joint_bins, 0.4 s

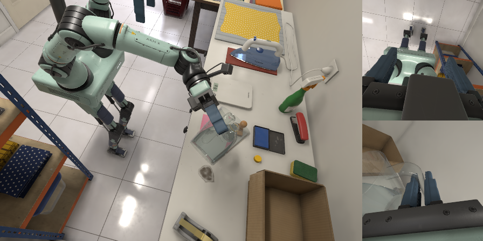R joints -5 30 0 73 -110 60 -135, 611 -386 341, 61 -78 -16, -33 -43 84, 13. L joints -60 27 -14 54 -12 110 42, 294 -48 406, 0 0 -100, 0 -100 0, 94. Torso joints 326. Camera 526 -671 769, -4 54 -84, 97 23 10

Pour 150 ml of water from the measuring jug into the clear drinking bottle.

127 129 127 127 127 130 125 0 128 128 128 128 128 128 128 255 128
